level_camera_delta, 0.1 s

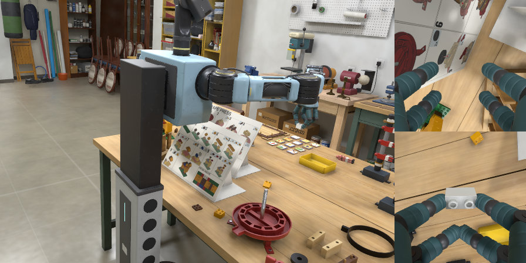R 496 401 1355, 0 100 0, -40 0 92, 24, tips 19 -20 130, 19 21 131, -19 4 125, -19 -6 125. L 50 501 1719, 0 100 0, -53 0 -85, 45, tips 18 30 131, 19 -31 131, -19 -30 131, -19 30 131. Base. Camera 1501, 2 33 94, 100 -7 0

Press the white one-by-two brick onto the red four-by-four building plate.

R500500500500500500485t499528487i499457472m500477485r500523485 L500500500500500500501t500501500i500500500m500500500r500500500 B500500500
